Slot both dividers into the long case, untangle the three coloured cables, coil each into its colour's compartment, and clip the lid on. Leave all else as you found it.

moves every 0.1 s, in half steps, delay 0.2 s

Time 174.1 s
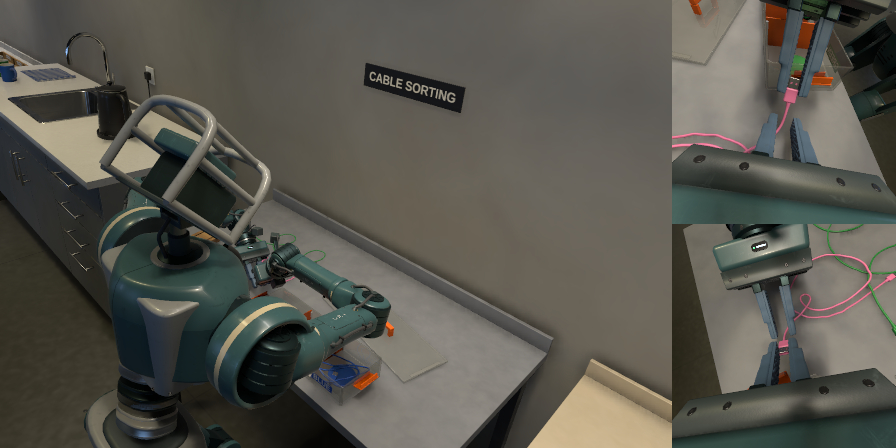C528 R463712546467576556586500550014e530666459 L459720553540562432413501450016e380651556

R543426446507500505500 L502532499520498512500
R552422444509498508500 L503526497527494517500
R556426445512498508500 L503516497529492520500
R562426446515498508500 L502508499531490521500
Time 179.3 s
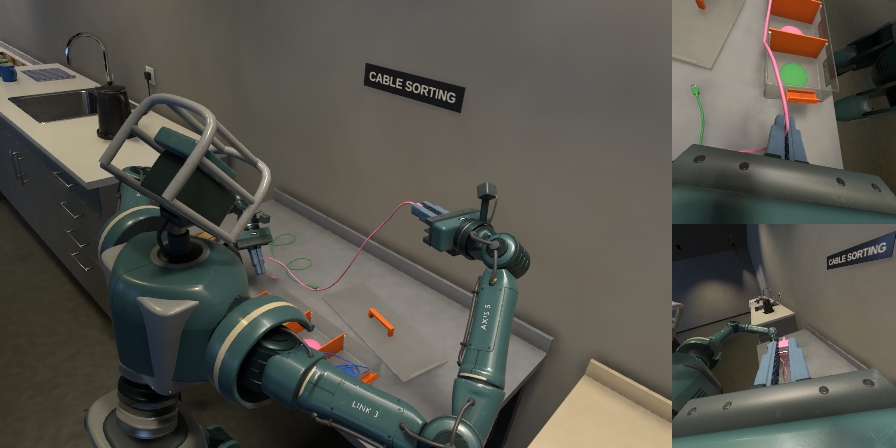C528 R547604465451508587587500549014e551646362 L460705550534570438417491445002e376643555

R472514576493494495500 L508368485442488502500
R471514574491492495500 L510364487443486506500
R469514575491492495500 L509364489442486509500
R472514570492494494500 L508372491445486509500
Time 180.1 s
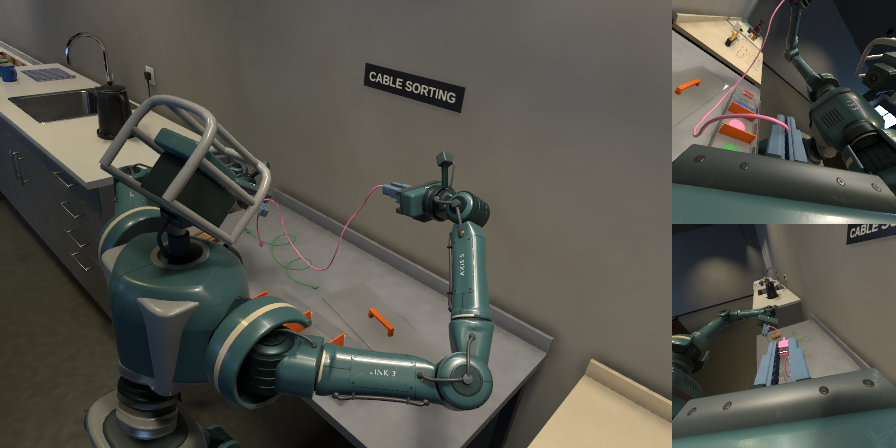C528 R536608496443521580582500558014e560644393 L463652546549508413427448455002e373643554

L502492499496498501500
hold
L500502500
hold
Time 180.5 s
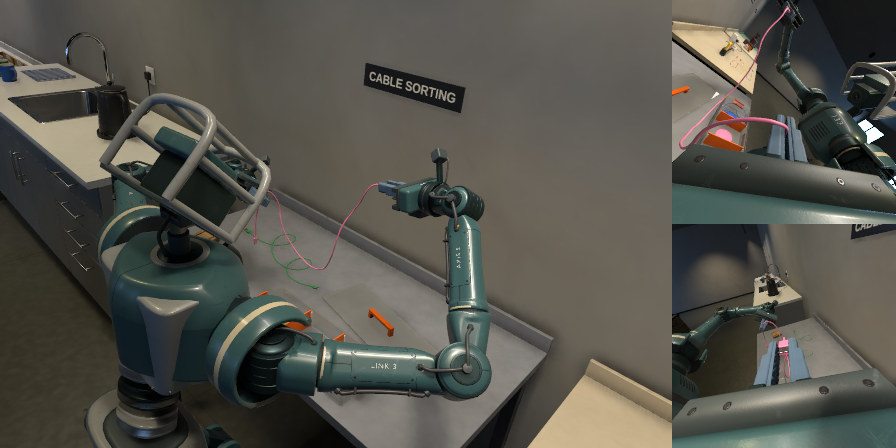C528 R535609499443522579581500559014e561643397 L464647546550502414429444458002e372641554

hold
hold
hold
hold
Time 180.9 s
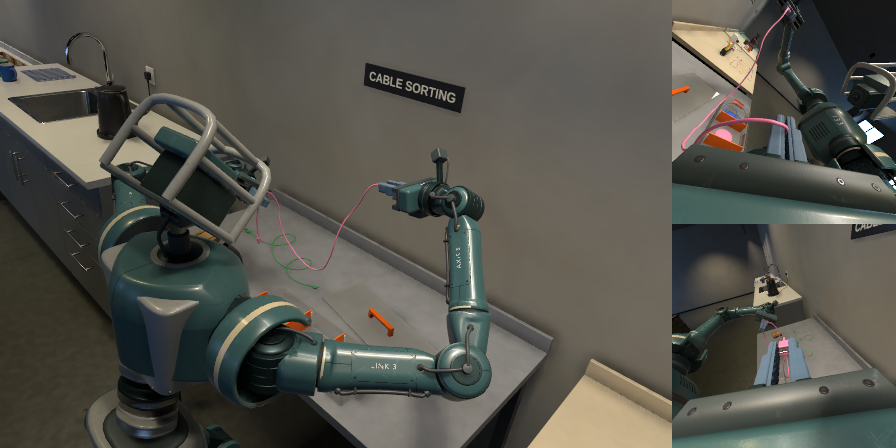C528 R535609499443522579581500559014e561643397 L464647546550502414429444458002e372641554

hold
R512496508 L517490486490498506500
R524490519499498498500 L540476469480496514500
R538484533497496497500 L565460450467494523500
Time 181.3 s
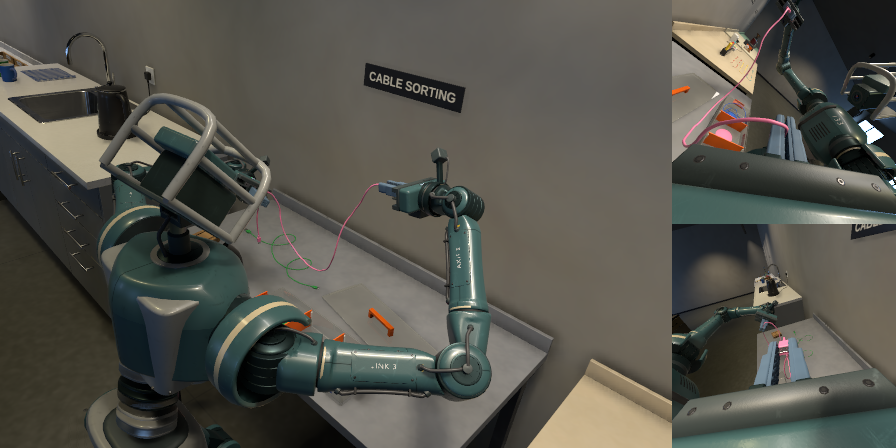C528 R535609499443522579581500559014e561643397 L464647546551501414429443458002e372641554

R544480544496496495500 L584448438456490529500e525486508
R532480554495498497500 L593440430449490530500
R512478561495500497500 L597430429446490529500
R484478568496504495500 L598424434447492524500
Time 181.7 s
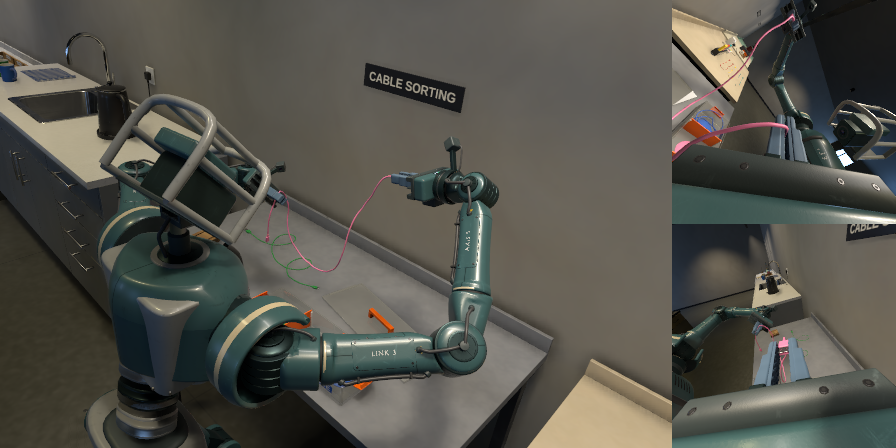C528 R543606507441525577579500561014e560640406 L479638534556488418443423472002e376639555

R458478572497506497500 L596420438447492518500e564490514
R433480579496508498500 L596416438445494515500e574492514
R418480579496508498500 L592416441448496512500
R415480566497506497500 L581428453455496509500
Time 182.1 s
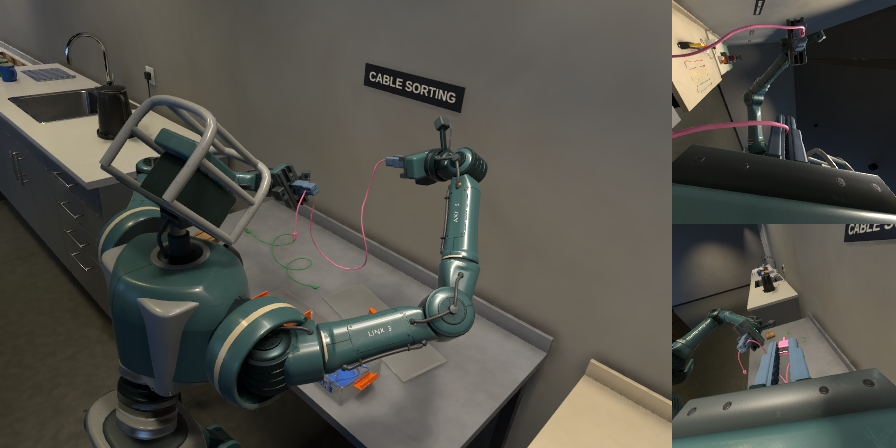C528 R538601521443528577581500559014e557633420 L500621520563468429457410503002e388637558

R418482545496502495500 L567442465464496507500
R419480503493490495500 L547464484478496505500
R417478463493478495500 L528482503491498502500
R422486435497472497500e504492483 L516494510
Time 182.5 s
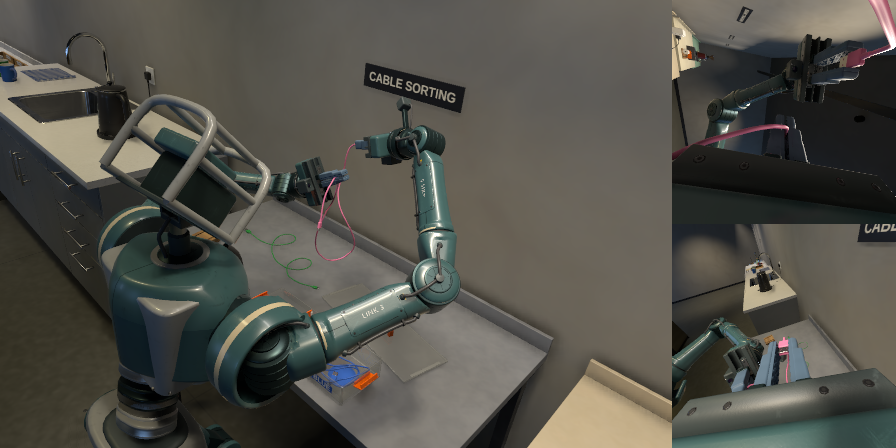C528 R521597533446533577582500557014e552625431 L516607511567453442463412529002e404639560

R430500423500470500500 L513496513
R442526421508470509500 L512490511
R450552425514470520500 L513482513
R466586440519476526500 L513472513
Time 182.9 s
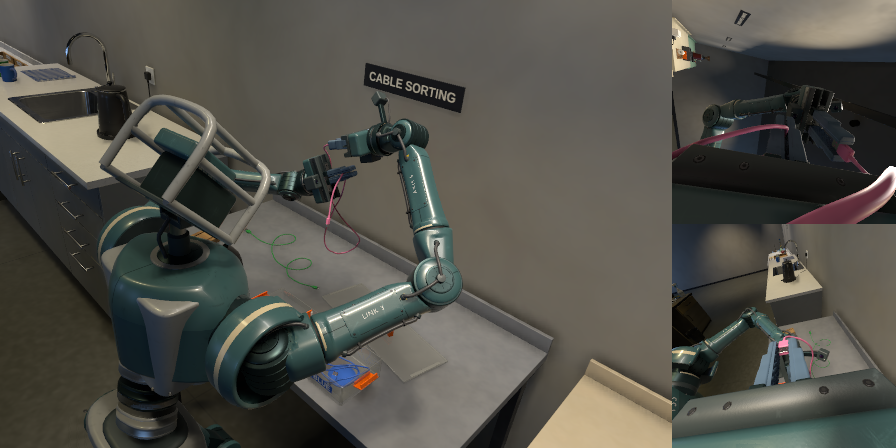C528 R505595520432534565569500572014e552623429 L519606513567452444463412530002e408639560

R477610457520482527500 L513460513e512470495
R487626482515488521500 L512452511e513466494
R493634504507494512500 L511448509e510468494
R496636517505498506500 L509446511e508470494
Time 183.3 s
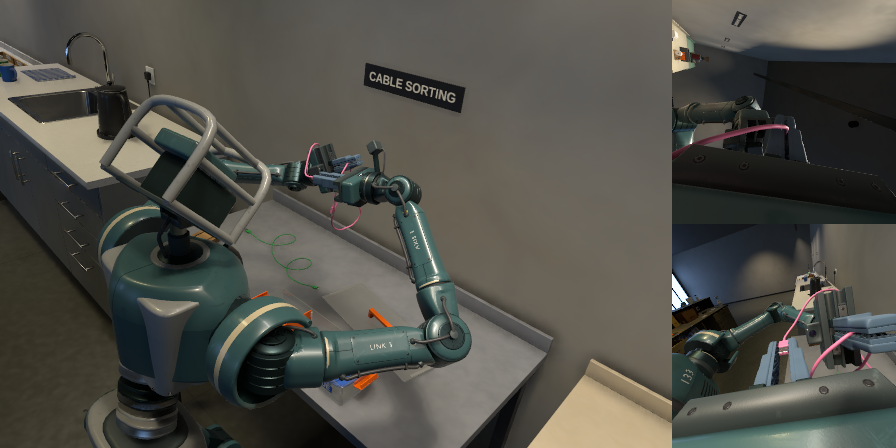C528 R498615508419513557557500582014e558647420 L522599516567452444463412530002e411635559

R495638519504500505500 L507444512e509466492
R497636518503500503500 L509446511e511466491
R496636517501500504500 L511448509e509466489
R495638519501500504500 L509446508e511466488
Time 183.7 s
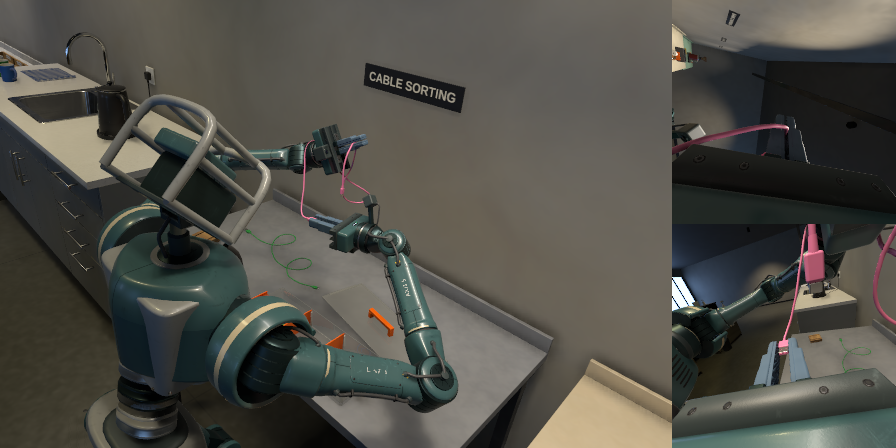C528 R496643511417506556556500583014e555669415 L524587518567452444463412530002e413628558

R497634518503500503500 L509446508e511466488
R497620515503500503500 L508452509e508468488
R497596513 L505464506e508476491
R501556504 L503490503e503494497
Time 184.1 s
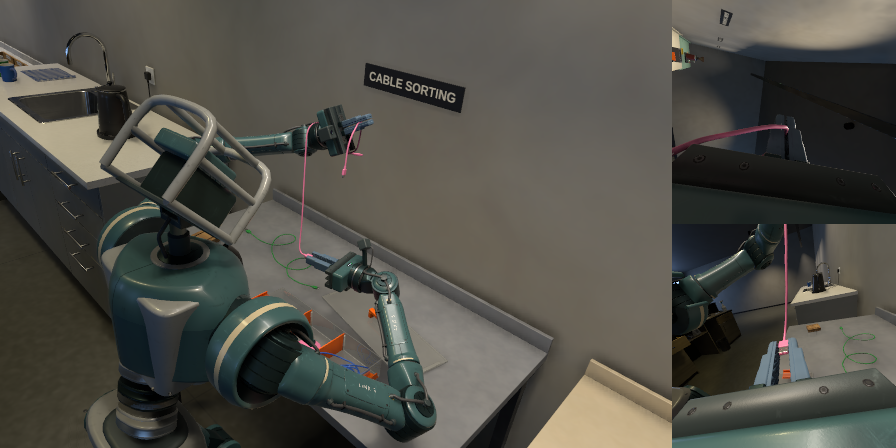C528 R495671515417502556556500583014e548686412 L526576520567452444463412530002e415620555

R505512493496500495500 L500518500e498510504
R511466483494500490500 L495560497e492534512
R515430472491500486500 L491592492e487554519
R519406463490500485500 L489620491e485568520
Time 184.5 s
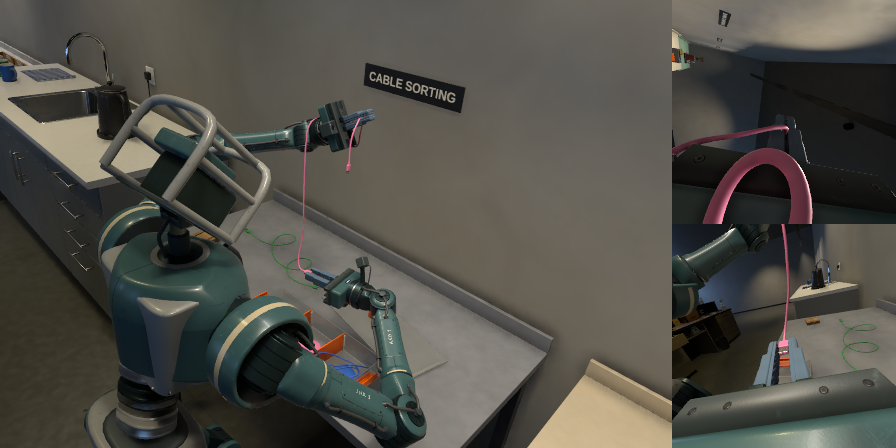C528 R496680515417503556556501583014e544692411 L526576520567452444463412530002e416619555

R522394458489500483500 L488632486e486574517
R524394457489498483500 L488636486e487578513
R524390457489500483500 L488636486e486574509
R520392468489502483500 L486628486e488564505
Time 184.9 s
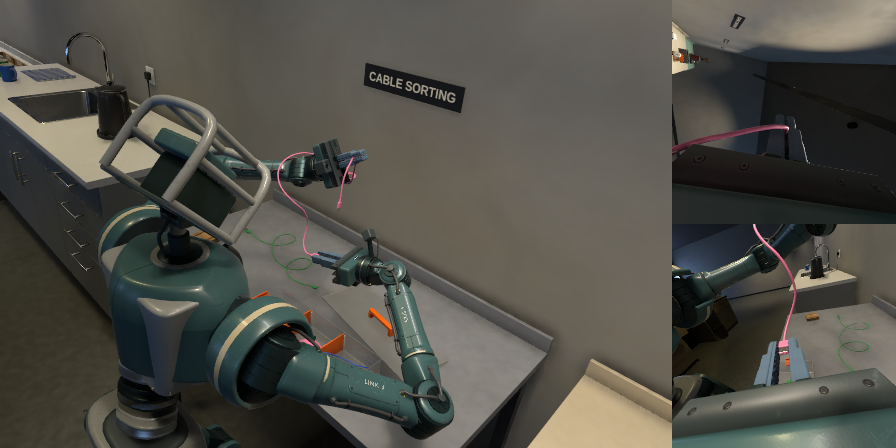C528 R500660507419517555556500583014e553677407 L524602518568452444463412531002e413632559

R513394484489504483500 L486618486e493560501
R505400519490508488500 L483594483e492546499
R500414552494514492500 L483566483
R510432575496520495500 L487540487
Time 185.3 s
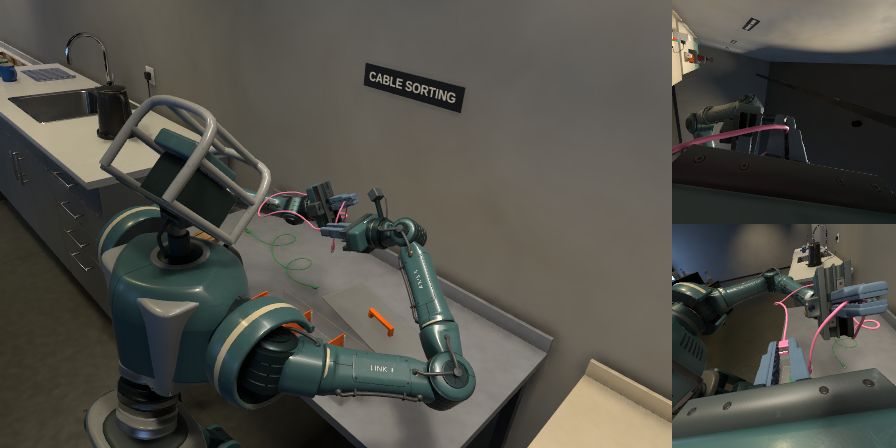C528 R504638502423532555558500581014e559658407 L521628515567452444463412531002e410647560

R529452585499524496500 L494526492
R552480587500526497500 L502514499
R564506582503526503500 L505504503
R564538574509526508500 L501500502
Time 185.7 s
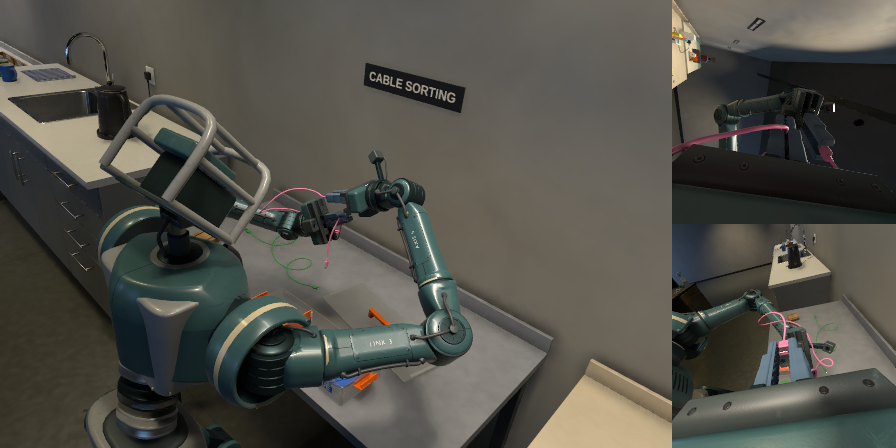C528 R508625518433536564569500572014e558645419 L519636512567452444463412530002e409652559

R562572565513524510500 L497498497
R551602549517520511500 L496500495
R537620532517516511500 L495500494
R520630512515508511500
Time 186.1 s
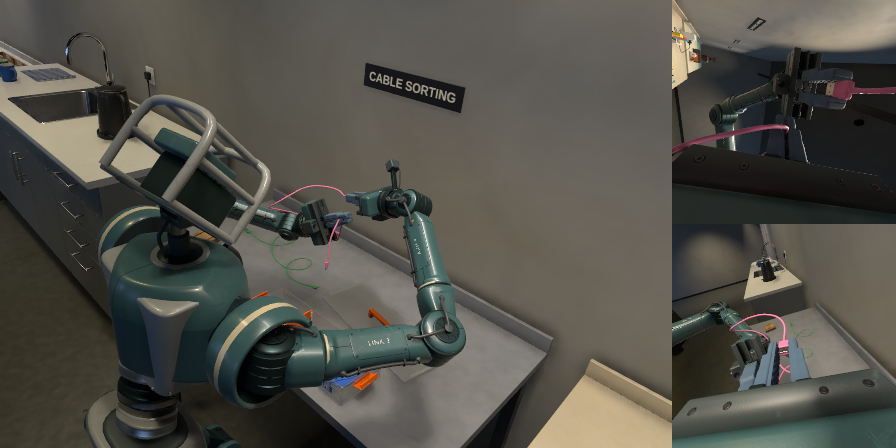C528 R521635533443528577581500559014e557649423 L519636512567452444463412530002e409653559

R510632497511502507500
R505628493508500506500
R504618492507500505500
R501592494505500503500
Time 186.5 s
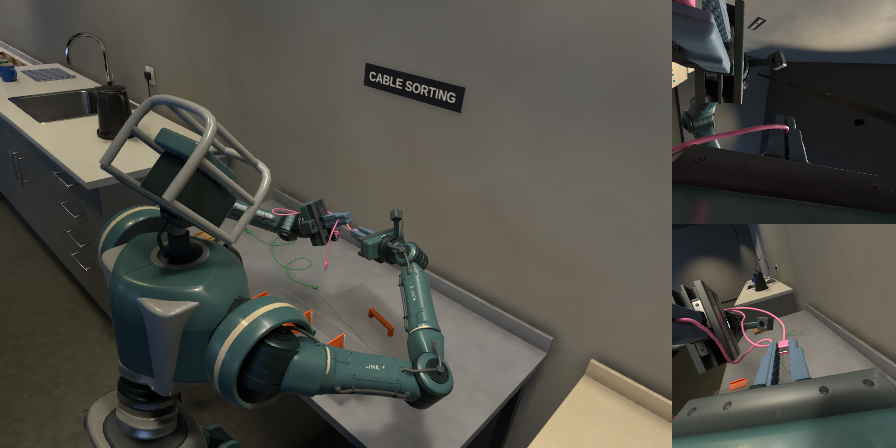C528 R525662535446517582583500555014e554671418 L518636512567452444463412530002e408653559

R502556496504500502500
R502528499
hold
hold
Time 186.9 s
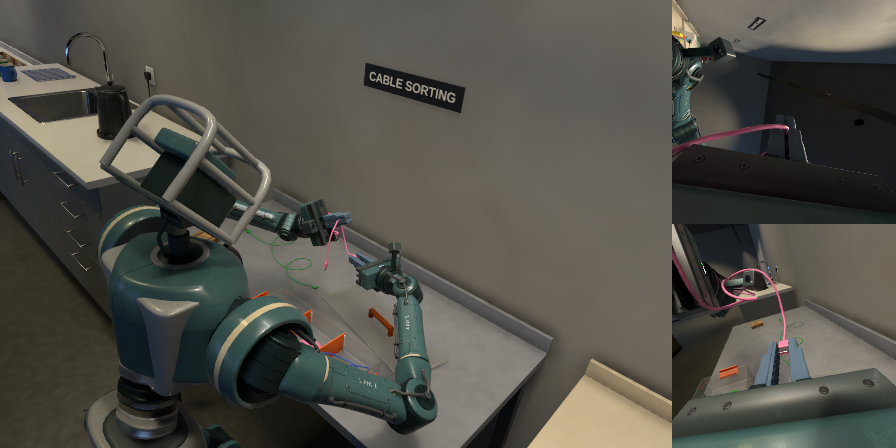C528 R525679534445512583583500555014e548684415 L518636512567452444463412530002e408653559

hold
hold
hold
hold
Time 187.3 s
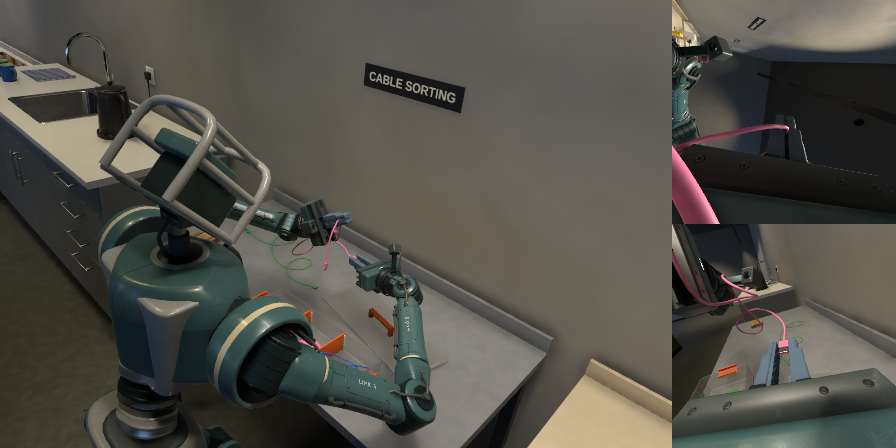C528 R525680534445512583583500555014e548685415 L518636512567452444463412530002e408653559

R500500500501500502516
hold
hold
hold
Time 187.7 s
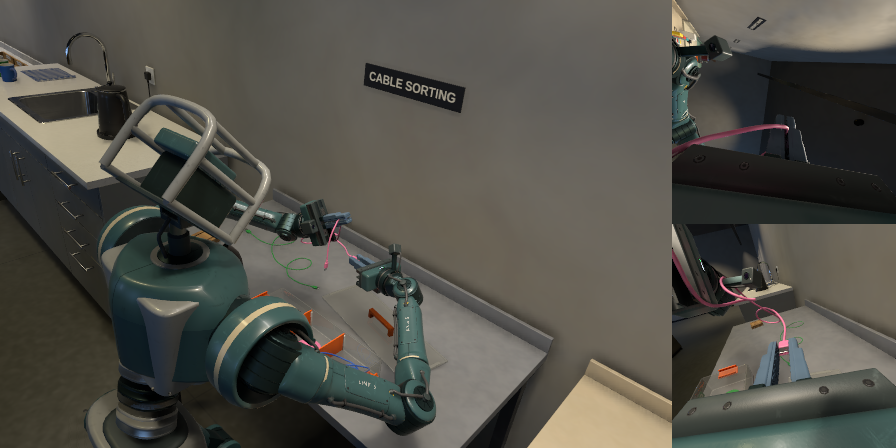C528 R525680534445512583583500555019e548685415 L518636512567452444463412530002e408653559

R502500496
R511498483
R525494464
R539490441e515488446
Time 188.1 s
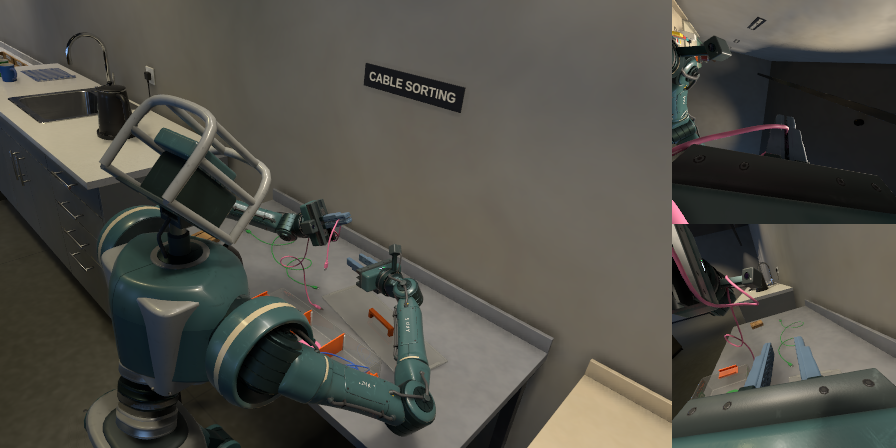C528 R526680533445512583583500555030e548685414 L518636512567452444463412530002e408653559

R547488422499498498500 L499500498
R549488409495496497500 L497500497500502500500
R547486403493496495500 L496502495
R541486396489494491500 L492506491504506502500
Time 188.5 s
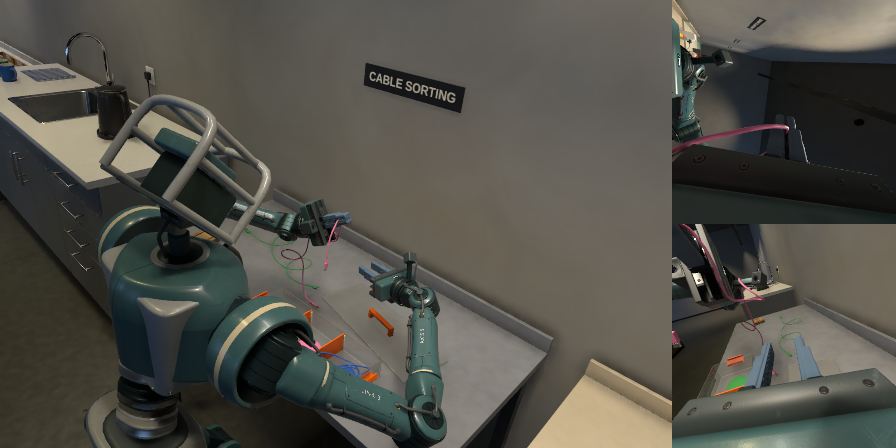C528 R534678519445513582583500556030e550683404 L518636512567452444463412530002e408653559

R534484388483490486500 L489508483505510503500
R529484385479488484500 L485510479508512504500
R526484384477488482500 L481512474509516505500
R524484386477486482500 L475516466511520507500
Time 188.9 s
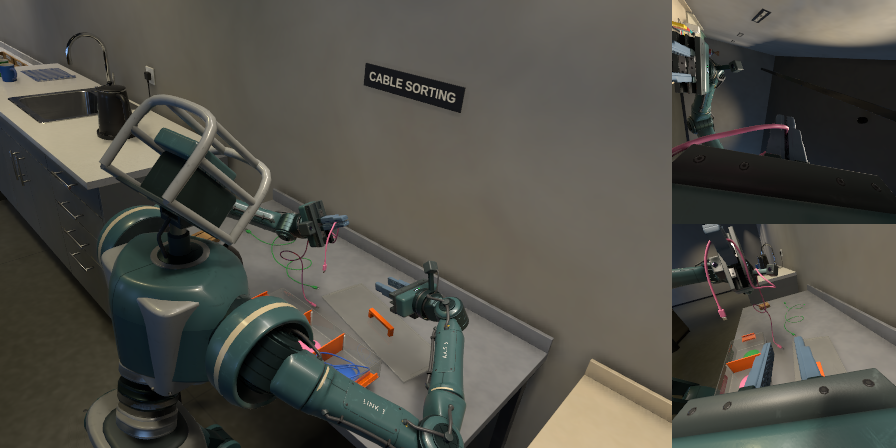C528 R542675497442525578580499560030e553675386 L516637509565455439466411530002e408652560

R525484383477486482500 L469518460515524508500e501466502
R526484382480488483500 L467520457515526508500e504464502
R526484387483490486500 L464522454516528510500e507462499
R521486410487492490500 L465524451518530509500
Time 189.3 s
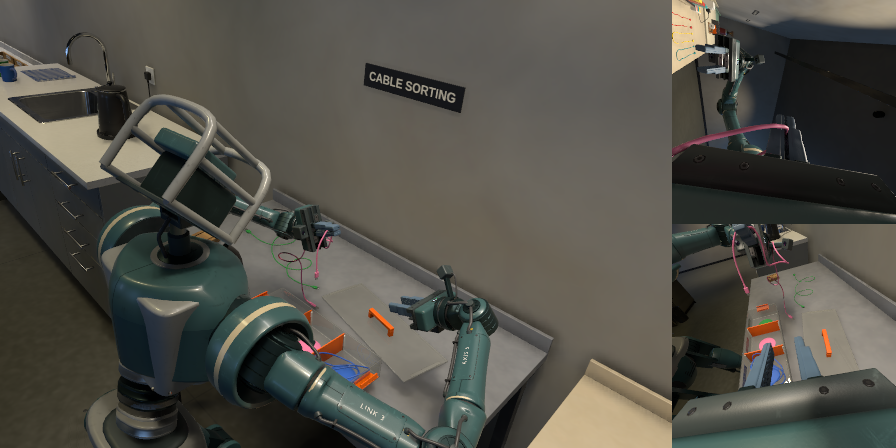C528 R548671473440544567574499567030e552663370 L511641502557464426475407526002e407647560

R514490439492496494500 L464524454518530509500
R507494468 L463524455516530510500
R501498489497498500500 L461522457516528510500
L467520460515524508500
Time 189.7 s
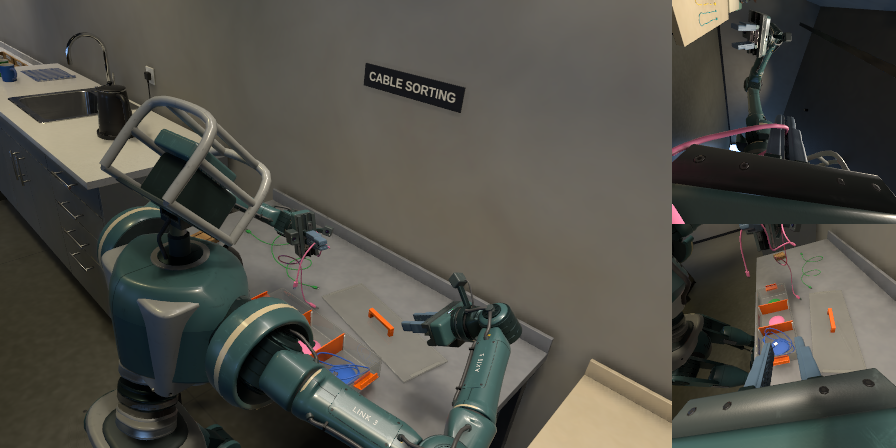C528 R552668456441554561572500570030e548654359 L503646492541477412486403519002e409640560

L472520466514522507500
L474516472512520505500e519474495
L478512477509516505500
L485508482507512505500
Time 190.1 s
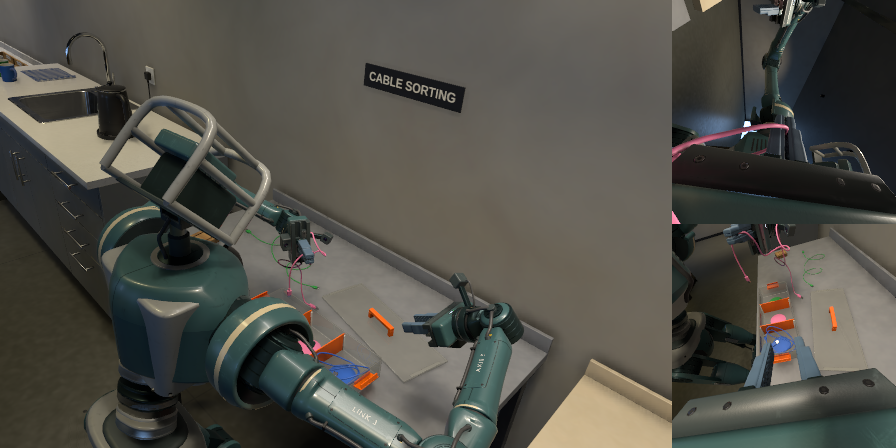C528 R552668455441554560571500570030e548654359 L496650484526489404495401510002e412636559

L490508488505508503500
L494504492504506502500
L496502495
hold
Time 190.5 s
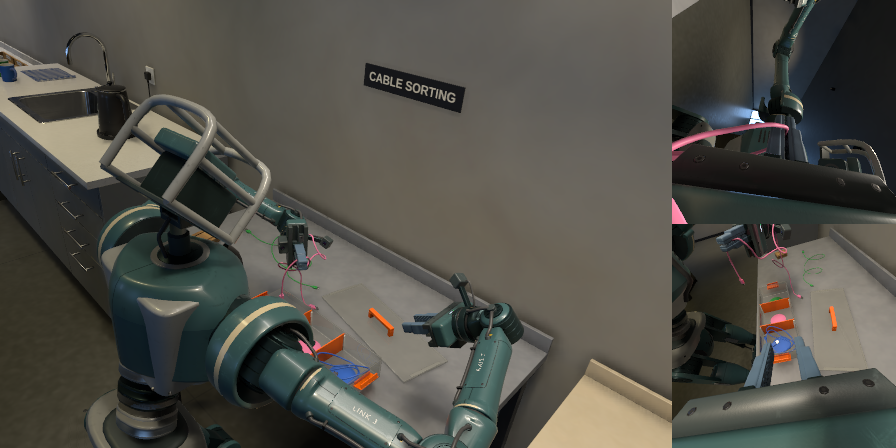C528 R552668455441554560571500570030e548654359 L493652481519494402498400506002e415632558

hold
hold
hold
hold
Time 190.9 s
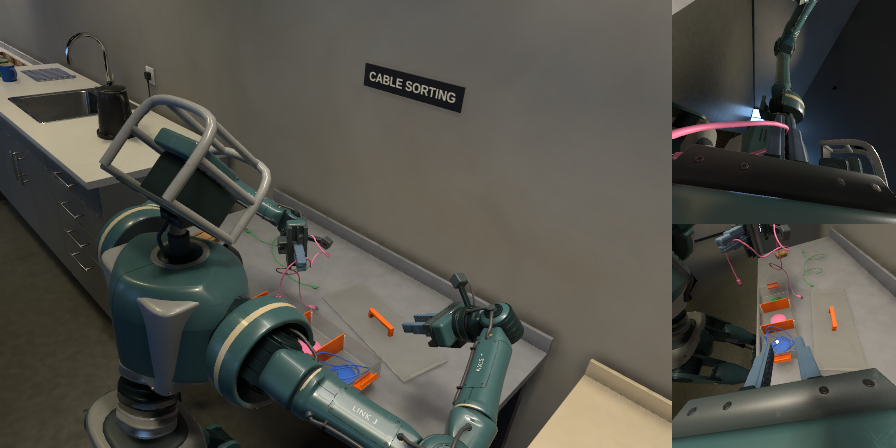C528 R552668455441554560571500570030e548654359 L493652480518495402499400505002e415632558

hold
hold
hold
hold
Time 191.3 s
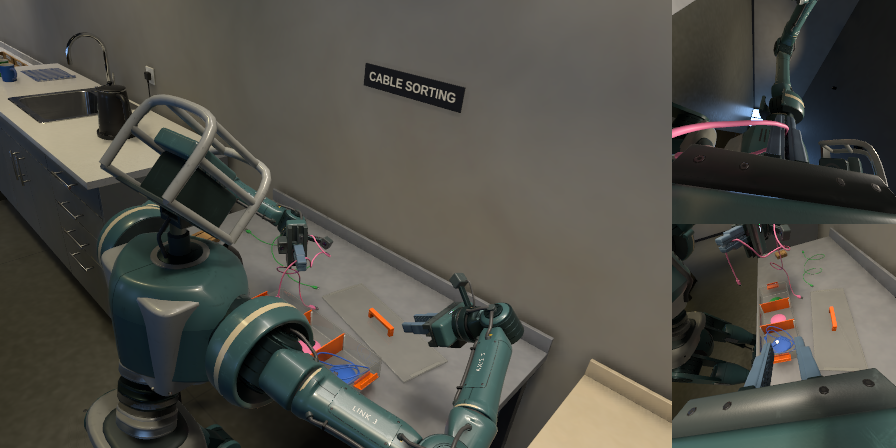C528 R552668455441554560571500570030e548654359 L493652480518495402499400505002e415632558

R498494523506498508530
R494486549516498516500
R488476583525496526500 L500500500
R485466607532494536500
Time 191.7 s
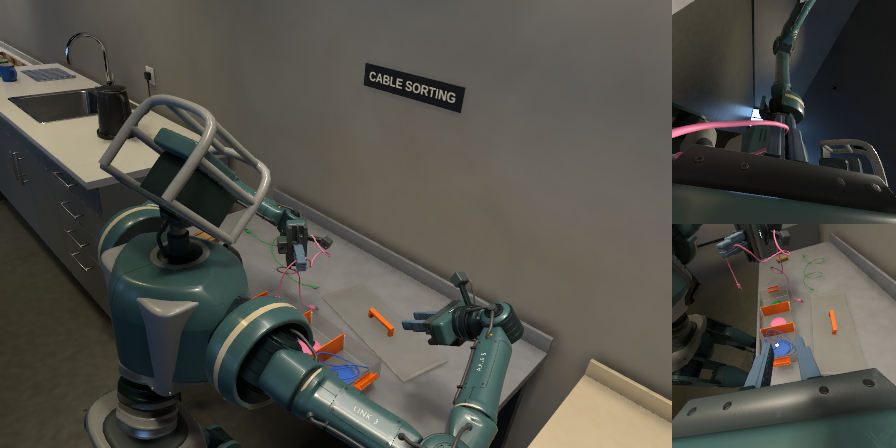C528 R551667458438550561571501571034e548655360 L492652480518495402499400505002e415632558

R483460623536492540500e524566607
R485458625539494540500
R485460619538494539500
R487464610534494537500
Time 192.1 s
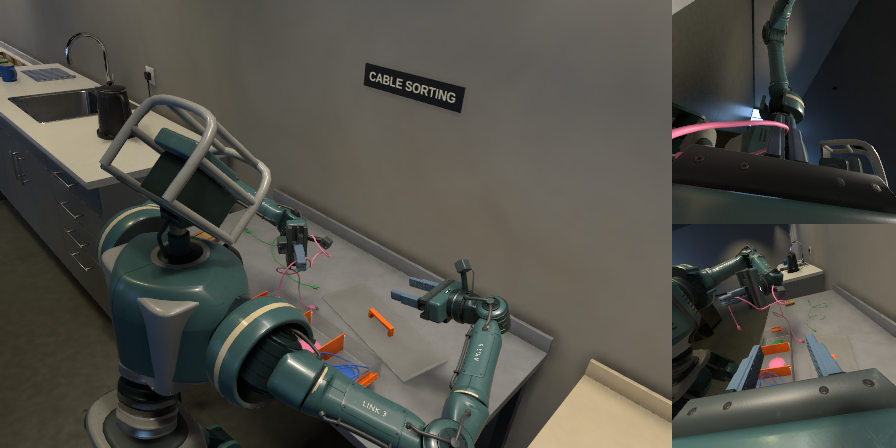C528 R548660481427517566567501574060e554667378 L493652480518495402499400505002e415632558

R491472583526496528500
R494482552517500517500
R498490523508500509500
R501498507503500503500
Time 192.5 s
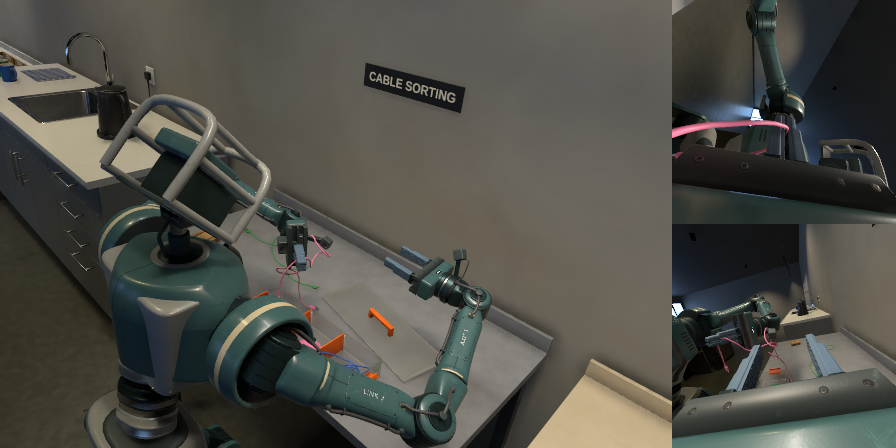C528 R546654501424485563564500577060e553678401 L492652480518494402499400505002e415632558

hold
hold
R499500498
hold
hold
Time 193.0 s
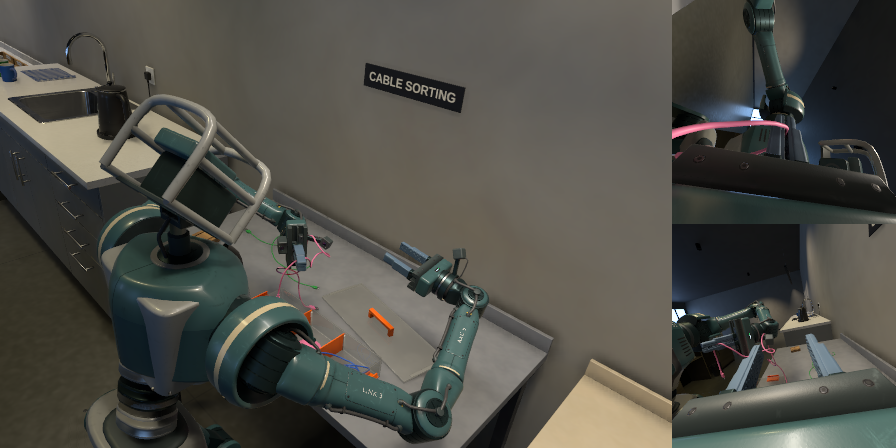C528 R546653503424482563564500577060e552679405 L492652480518495402499400505002e415632558

hold
L498496504503500497500
L498492510505500496500
L497484515508498491500
L495476522511496485500
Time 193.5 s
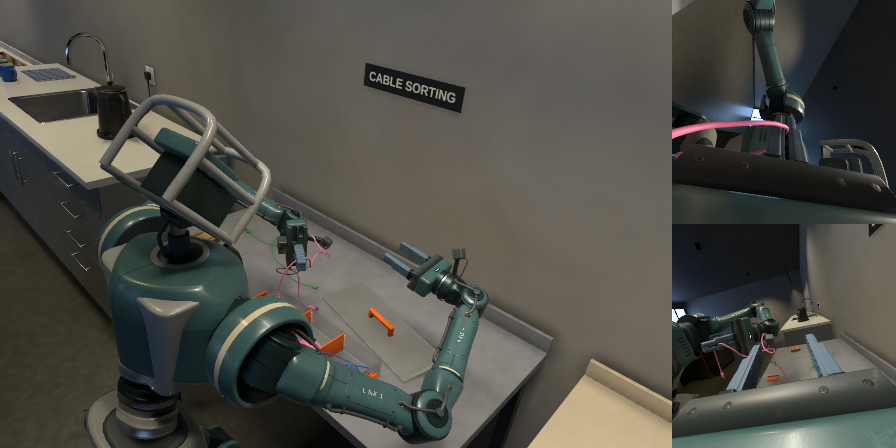C528 R546653503424482563564500577060e552679405 L492652481518495402498400505002e415631558

L493468532516494482500
L489464540519496476500
L487460553527496470500
L485458560533496465500e451464491
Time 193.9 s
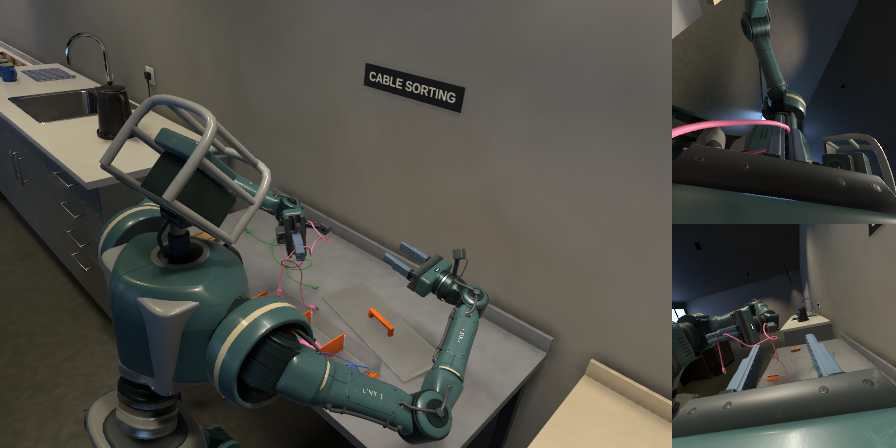C528 R546653503424482563564500577060e552679405 L491647485520501402489401497002e410628558

L483458567539498462500
L481464571542502460500
L480472576546506459500
L479480578549508459500
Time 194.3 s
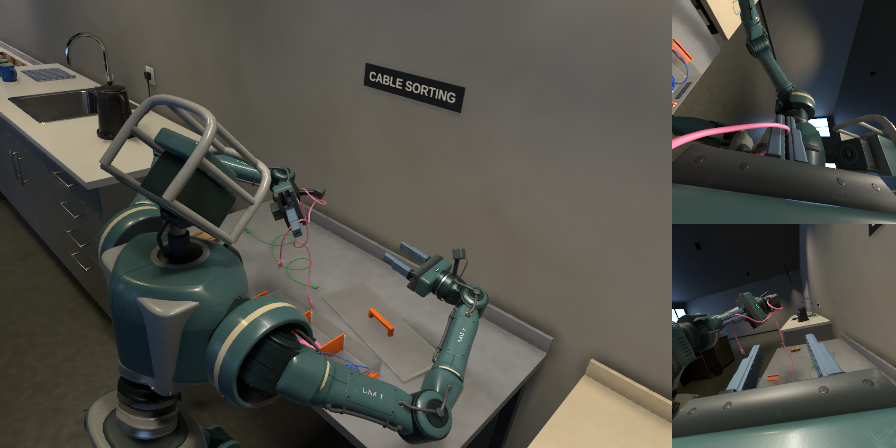C528 R546653503424482563564500577060e552679405 L488639498525518405466410474002e400621557

L480490576552510462500e475480489
L480496576553512464500e478480490
L481500571551512465500e480486491
L483502564547512469500
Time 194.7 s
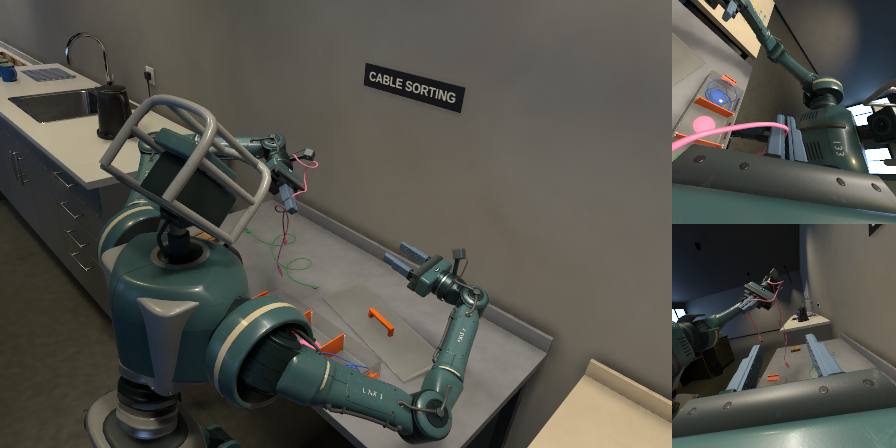C528 R546653503424482563564500577060e552679405 L484634514529542414440438449002e393618555

L485502557541510474500
L490502547535508479500
L491502536527508483500
L493502526520506486500
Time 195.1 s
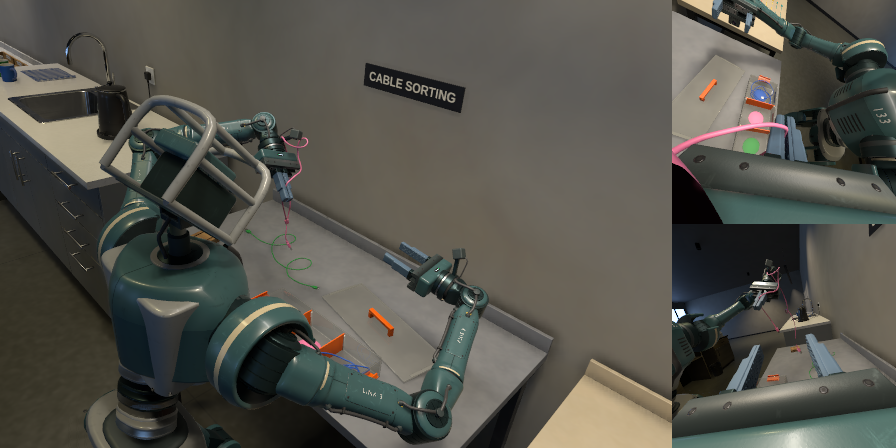C528 R546653503424482563564500577060e552679405 L480634528535562430425474439002e388616553

L497502518514504491500
L498500510507502496500
L498500504504500499500
hold
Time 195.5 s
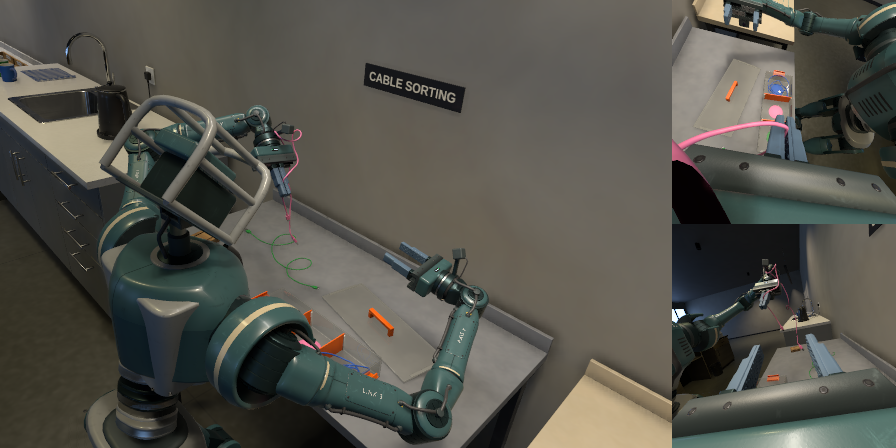C528 R546653503424482563564500577060e552679405 L478635534539569439420491440002e386616553

hold
hold
hold
hold
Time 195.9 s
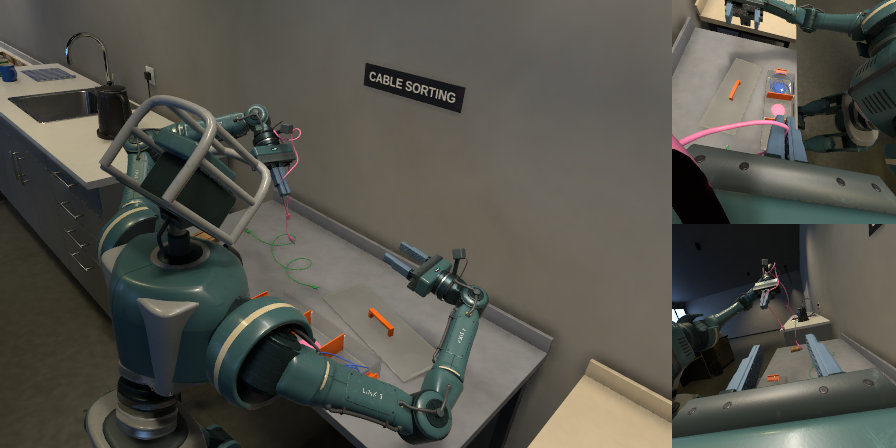C528 R546653503424482563564500577060e552679405 L478635535539570440420493440002e386616553

hold
hold
hold
hold
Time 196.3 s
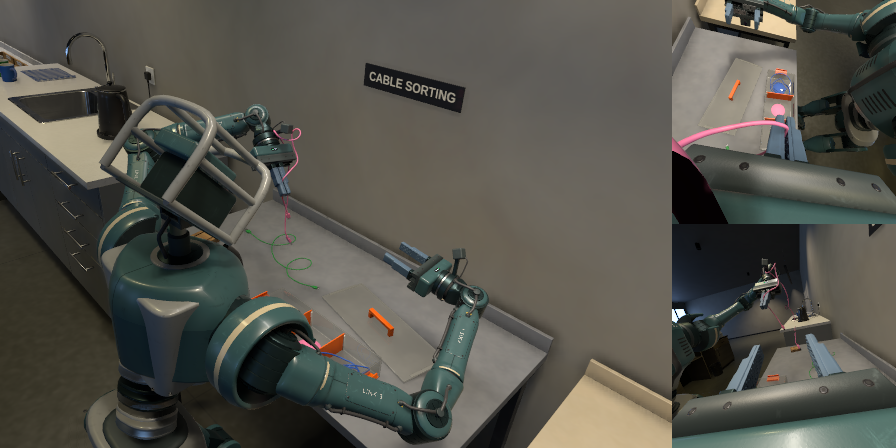C528 R546653503424482563564500577060e552679405 L478635535539570440420493440002e386616553

hold
hold
hold
hold
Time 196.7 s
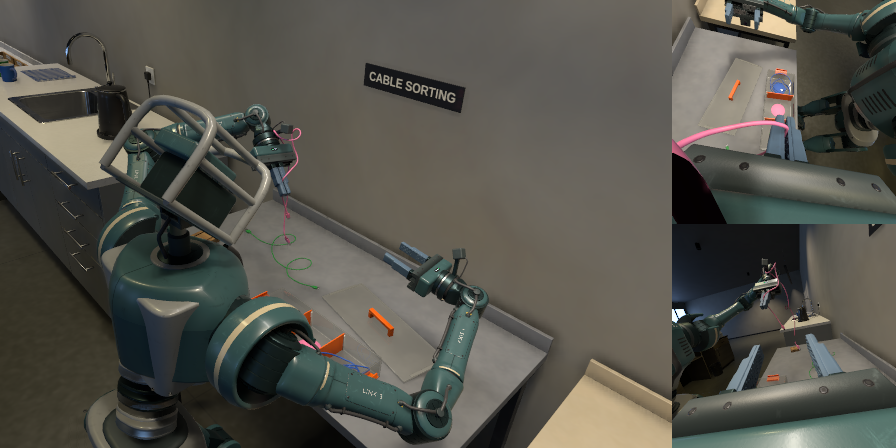C528 R546653503424482563564500577060e552679405 L478635535539570440420493440002e386616553

hold
hold
hold
hold
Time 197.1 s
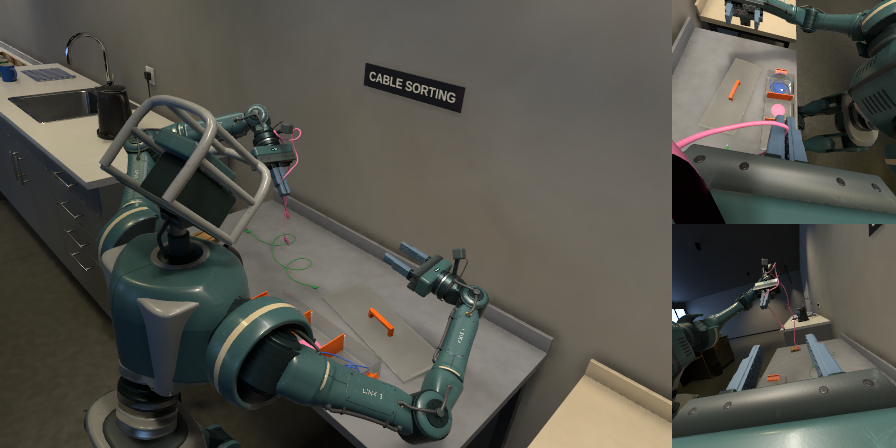C528 R546653503424482563564500577060e552679405 L478635535539570440420493440002e386616553

hold
hold
hold
hold
R498500501498500501480
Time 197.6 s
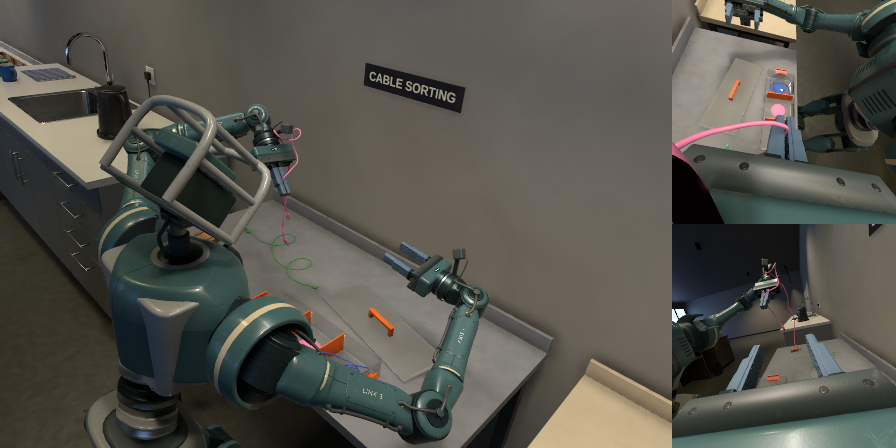C528 R546653503424482563564500577060e552679405 L478635535539570440420493440002e386616553

R489506509489500512500
R480512519477500522500
R466518531462500532500
R455522540452500540500
R451526544448500546500
